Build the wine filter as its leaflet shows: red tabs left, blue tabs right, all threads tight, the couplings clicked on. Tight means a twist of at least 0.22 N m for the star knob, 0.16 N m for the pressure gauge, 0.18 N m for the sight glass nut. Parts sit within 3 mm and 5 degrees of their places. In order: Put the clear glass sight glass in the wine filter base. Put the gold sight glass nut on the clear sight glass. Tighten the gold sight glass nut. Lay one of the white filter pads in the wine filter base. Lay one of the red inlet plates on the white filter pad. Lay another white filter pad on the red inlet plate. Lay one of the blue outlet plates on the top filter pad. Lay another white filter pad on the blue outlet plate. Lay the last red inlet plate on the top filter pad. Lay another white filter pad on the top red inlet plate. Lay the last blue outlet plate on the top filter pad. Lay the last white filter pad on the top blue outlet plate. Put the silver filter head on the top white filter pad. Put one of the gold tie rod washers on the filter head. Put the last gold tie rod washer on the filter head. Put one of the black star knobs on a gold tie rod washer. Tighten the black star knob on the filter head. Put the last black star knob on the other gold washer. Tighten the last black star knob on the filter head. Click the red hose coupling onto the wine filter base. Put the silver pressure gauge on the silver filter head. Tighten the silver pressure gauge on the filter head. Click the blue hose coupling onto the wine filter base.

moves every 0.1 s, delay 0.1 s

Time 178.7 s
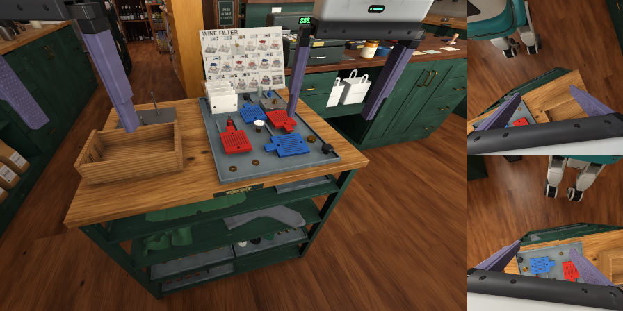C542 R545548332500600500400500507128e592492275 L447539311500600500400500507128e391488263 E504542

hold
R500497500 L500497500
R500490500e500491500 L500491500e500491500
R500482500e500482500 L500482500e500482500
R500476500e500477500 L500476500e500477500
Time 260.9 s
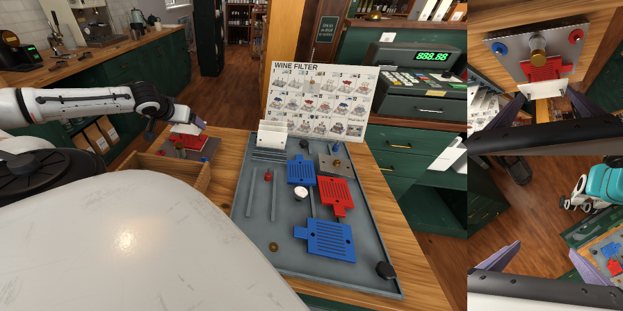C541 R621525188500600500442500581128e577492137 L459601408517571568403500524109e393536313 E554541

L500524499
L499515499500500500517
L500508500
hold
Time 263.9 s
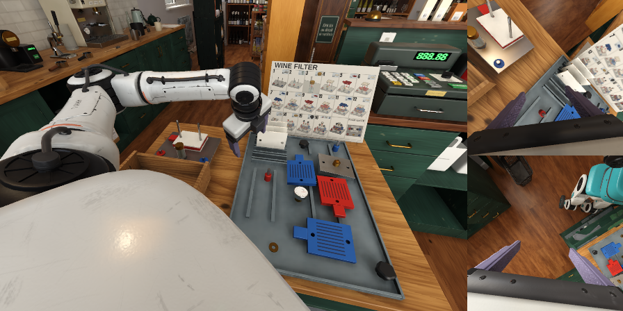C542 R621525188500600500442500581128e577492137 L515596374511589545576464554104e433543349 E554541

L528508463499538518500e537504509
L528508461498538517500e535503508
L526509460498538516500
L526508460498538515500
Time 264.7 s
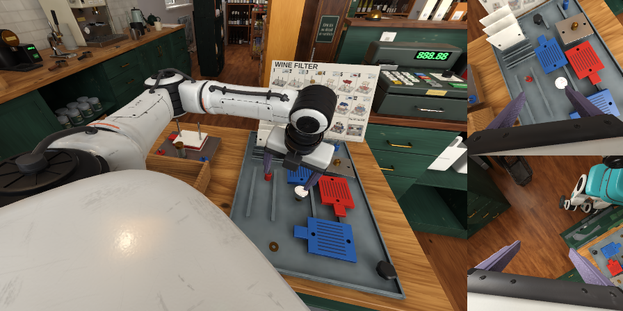C541 R621524188500600500442500581128e577491137 L539602341507595530584510447104e467546354 E554541

L526508460497540511500
L527508460497540510500
L526508461496540510500
L524507464496537508500e533499487
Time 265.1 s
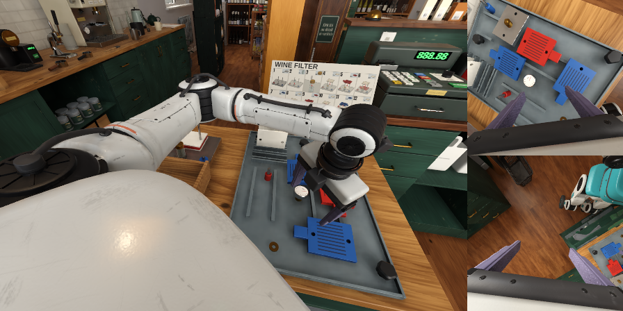C542 R621524188500600500442500581128e577491137 L551606323505597522536519409104e485547350 E554541

L521506467497533506500e529498487
L517505474498526504500e521499490
L512504482498518503500
L506501492498509502500
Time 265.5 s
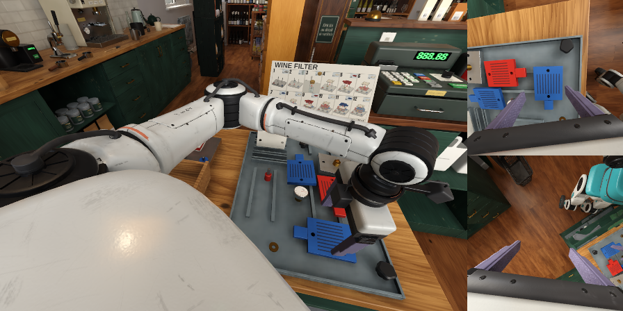C541 R621524188500600500442500581128e577491137 L560609309504599516486516402104e498547344 E554541

L502500497499503500500
hold
hold
hold
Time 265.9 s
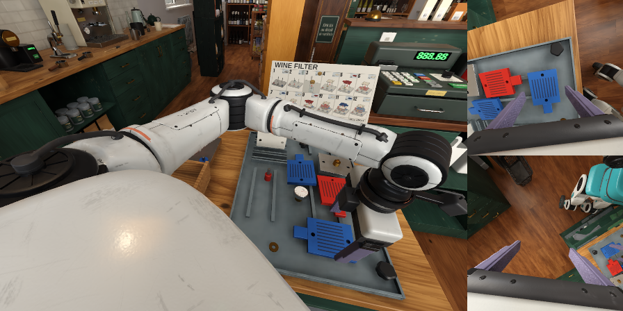C542 R621524188500600500442500581128e577492137 L561610307504599514477514404104e500547343 E554541

L500512503
L500523506
L500526506
L501522504501500500500
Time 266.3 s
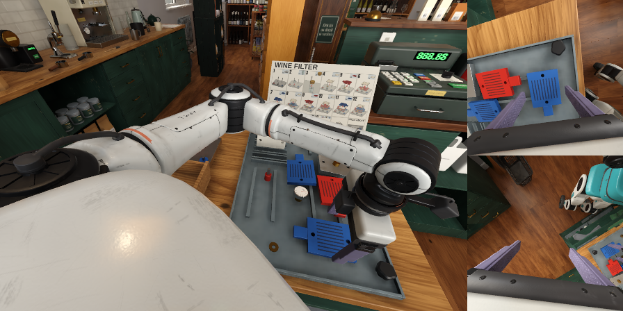C541 R621524188500600500442500581128e577492137 L561615308503599514478514404104e499550344 E554541

L501516502
L501510501500500500460
L500505501500500500460
L500502500500500500460
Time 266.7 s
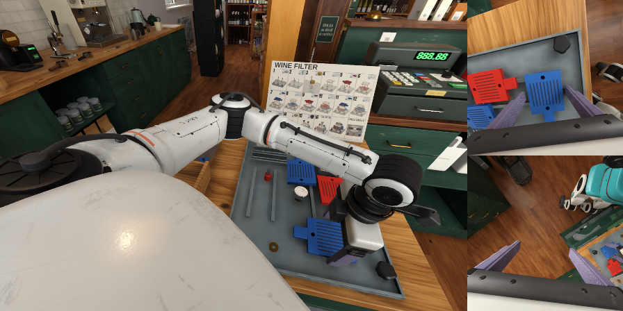C541 R621524188500600500442500581128e577492137 L562622309503599514478515404104e498553343 E554541

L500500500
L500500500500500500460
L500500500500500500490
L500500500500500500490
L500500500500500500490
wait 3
